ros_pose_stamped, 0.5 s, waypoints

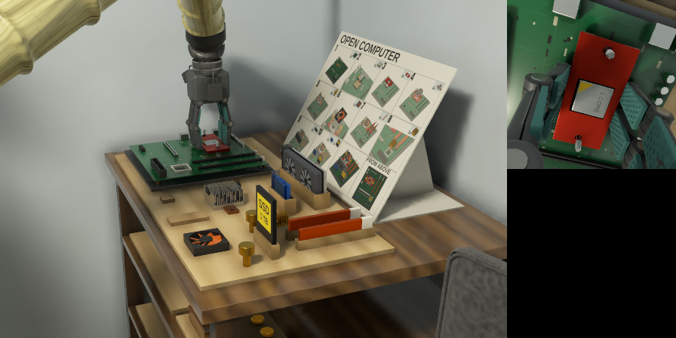R 871 -3 55, 1 0 -100, 89 -46 1, 51. Camera -215 -1078 544, 71 62 -35, 66 -76 -1
pose: {position: {x: 0.8713, y: -0.0026, z: 0.0550}, orientation: {x: 0.855, y: 0.519, z: 0.003, w: 0.003}}
gripper: {position: 0.0515}

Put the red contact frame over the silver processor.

pose: {position: {x: 0.8715, y: -0.0028, z: 0.0547}, orientation: {x: 0.855, y: 0.519, z: 0.004, w: 0.004}}
gripper: {position: 0.0786}
